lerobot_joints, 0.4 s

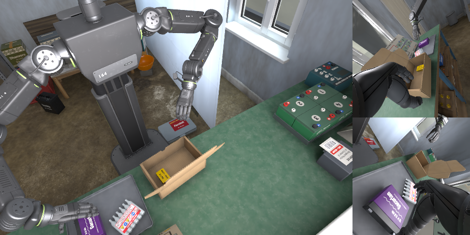R joints 38 69 -56 79 118 -59 -105, 478 -393 864, 26 -1 -97, 3 100 0, 81, tips 12 -21 97, 18 99 98, 3 99 100, -10 100 96, -24 97 79. L joints 36 75 -66 137 53 -34 10, 360 150 932, 10 -14 -98, -55 82 -17, 44, tips 13 -11 104, 18 -68 105, 3 -67 105, -10 -68 102, -23 -70 92. Torso joints 768. Base. Camera 871 -189 1616, -56 34 -75, 59 81 -8
{"right_j1.pos": 37.9, "right_j2.pos": 69.5, "right_j3.pos": -55.6, "right_j4.pos": 78.7, "right_j5.pos": 118.1, "right_j6.pos": -59.0, "right_j7.pos": -105.3, "right_grip.pos": 100, "right_thumb_x.pos": 12.2, "right_thumb_y.pos": -20.9, "right_thumb_z.pos": 97.5, "right_index_x.pos": 17.7, "right_index_y.pos": 99.1, "right_index_z.pos": 98.3, "right_middle_x.pos": 3.1, "right_middle_y.pos": 99.5, "right_middle_z.pos": 99.7, "right_ring_x.pos": -10.3, "right_ring_y.pos": 99.9, "right_ring_z.pos": 96.3, "right_little_x.pos": -23.7, "right_little_y.pos": 96.9, "right_little_z.pos": 78.5, "left_j1.pos": 36.2, "left_j2.pos": 75.4, "left_j3.pos": -65.6, "left_j4.pos": 137.4, "left_j5.pos": 53.3, "left_j6.pos": -33.7, "left_j7.pos": 9.9, "left_grip.pos": 54, "left_thumb_x.pos": 12.7, "left_thumb_y.pos": -11.3, "left_thumb_z.pos": 104.4, "left_index_x.pos": 17.7, "left_index_y.pos": -68.1, "left_index_z.pos": 105.3, "left_middle_x.pos": 3.3, "left_middle_y.pos": -67.4, "left_middle_z.pos": 105.1, "left_ring_x.pos": -10.4, "left_ring_y.pos": -68.5, "left_ring_z.pos": 101.9, "left_little_x.pos": -23.2, "left_little_y.pos": -69.7, "left_little_z.pos": 91.7, "t1.pos": 767.8, "forward.pos": 0.0, "left.pos": 0.0, "turn_left.pos": 0.0}

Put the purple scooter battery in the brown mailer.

{"right_j1.pos": 36.8, "right_j2.pos": 67.8, "right_j3.pos": -55.8, "right_j4.pos": 76.5, "right_j5.pos": 117.9, "right_j6.pos": -58.0, "right_j7.pos": -107.0, "right_grip.pos": 100, "right_thumb_x.pos": 11.4, "right_thumb_y.pos": -20.3, "right_thumb_z.pos": 97.5, "right_index_x.pos": 17.6, "right_index_y.pos": 99.0, "right_index_z.pos": 98.7, "right_middle_x.pos": 3.1, "right_middle_y.pos": 99.5, "right_middle_z.pos": 99.6, "right_ring_x.pos": -10.2, "right_ring_y.pos": 100.1, "right_ring_z.pos": 96.2, "right_little_x.pos": -23.6, "right_little_y.pos": 96.4, "right_little_z.pos": 79.0, "left_j1.pos": 36.3, "left_j2.pos": 75.4, "left_j3.pos": -65.6, "left_j4.pos": 137.4, "left_j5.pos": 53.4, "left_j6.pos": -33.7, "left_j7.pos": 9.9, "left_grip.pos": 54, "left_thumb_x.pos": 12.4, "left_thumb_y.pos": -11.1, "left_thumb_z.pos": 104.3, "left_index_x.pos": 17.4, "left_index_y.pos": -68.2, "left_index_z.pos": 105.4, "left_middle_x.pos": 3.3, "left_middle_y.pos": -68.1, "left_middle_z.pos": 105.2, "left_ring_x.pos": -10.4, "left_ring_y.pos": -68.6, "left_ring_z.pos": 101.9, "left_little_x.pos": -23.2, "left_little_y.pos": -69.8, "left_little_z.pos": 91.7, "t1.pos": 767.7, "forward.pos": 0.0, "left.pos": 0.0, "turn_left.pos": 0.0}
